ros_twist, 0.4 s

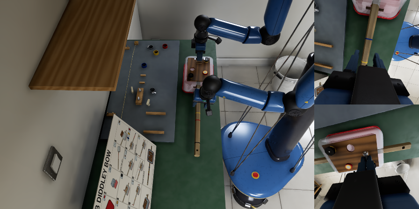R 368 -304 112, 1 -1 -100, -26 -96 1, 7. L 440 -17 91, 9 -30 -95, -95 25 -17, 44. Base. Camera 687 723 1142, -4 -60 -80, -98 16 -8

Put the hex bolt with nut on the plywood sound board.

right_twist: {linear: {x: 0.001, y: 0.001, z: -0.020}, angular: {x: 0.01, y: 0.01, z: -0.01}}
right_gripper: {position: 0.006}
left_twist: {linear: {x: 0.000, y: 0.000, z: 0.000}, angular: {x: 0.00, y: 0.00, z: 0.00}}
left_gripper: {position: 0.044}
cmd_vel: {linear: {x: 0.000, y: 0.000}, angular: {z: 0.000}}
